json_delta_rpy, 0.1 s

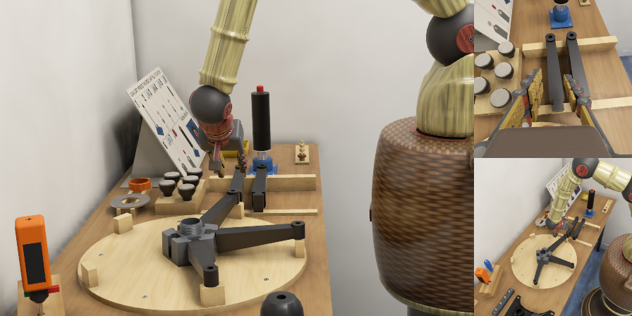R 532 -58 114, 8 -72 -68, -99 -12 0, 37. Base. Camera 87 1429 582, 27 -92 -28, -96 -27 -4

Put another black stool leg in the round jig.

{"arm": {"position": {"x": 0.3, "y": -10.2, "z": -5.6}, "rotation": {"roll": -0.2, "pitch": 0.0, "yaw": 0.8}}}
